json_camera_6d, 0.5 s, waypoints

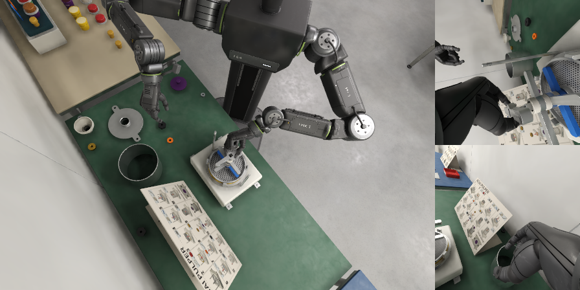R -182 -103 823, 22 45 86, -36 86 -36, 22, tips 13 15 104, 12 63 105, 5 37 62, -8 34 55, -18 32 50. L 51 34 912, -27 92 27, 96 29 0, 12, tips 12 -23 104, 12 -57 105, 5 -38 53, -8 -36 47, -18 -35 42. Base. Camera 1844, 7 -36 -93
{"right": {"position": [-0.182, -0.103, 0.823], "rotation": [0.906, 0.236, -0.351, -0.363, 0.860, -0.359], "gripper": 0.022, "thumb": [0.013, 0.015, 0.104], "index": [0.012, 0.063, 0.105], "middle": [0.005, 0.037, 0.062], "ring": [-0.008, 0.034, 0.055], "little": [-0.018, 0.032, 0.050]}, "left": {"position": [0.051, 0.034, 0.912], "rotation": [0.080, -0.257, 0.963, 0.958, 0.286, -0.004], "gripper": 0.012, "thumb": [0.012, -0.023, 0.104], "index": [0.012, -0.057, 0.105], "middle": [0.005, -0.038, 0.053], "ring": [-0.008, -0.036, 0.047], "little": [-0.018, -0.035, 0.042]}, "base": [0.000, 0.000, 0.000]}

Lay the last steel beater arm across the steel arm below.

{"right": {"position": [-0.182, -0.103, 0.823], "rotation": [0.904, 0.245, -0.351, -0.372, 0.856, -0.360], "gripper": 0.022, "thumb": [0.013, 0.016, 0.104], "index": [0.012, 0.062, 0.105], "middle": [0.006, 0.037, 0.063], "ring": [-0.008, 0.034, 0.055], "little": [-0.018, 0.033, 0.050]}, "left": {"position": [0.049, 0.044, 0.940], "rotation": [0.080, -0.256, 0.963, 0.958, 0.285, -0.004], "gripper": 0.000, "thumb": [0.013, -0.043, 0.097], "index": [0.016, -0.036, 0.098], "middle": [0.005, -0.038, 0.053], "ring": [-0.009, -0.036, 0.047], "little": [-0.018, -0.034, 0.043]}, "base": [0.000, 0.000, 0.000]}
